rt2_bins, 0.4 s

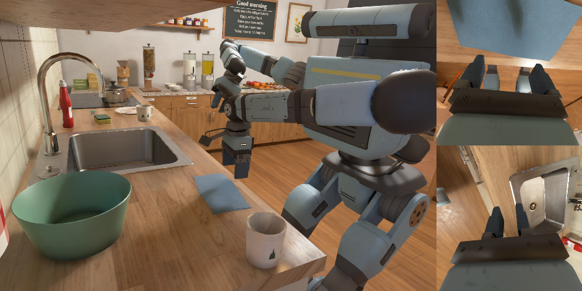R 452 -249 189, 52 29 -80, 85 -9 52, 26. L 527 27 72, 0 0 -100, -11 -99 0, 85. Camera 898 666 396, -42 -85 -33, -90 43 4

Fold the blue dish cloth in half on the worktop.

0 128 128 128 128 128 128 186 126 129 93 128 128 126 26
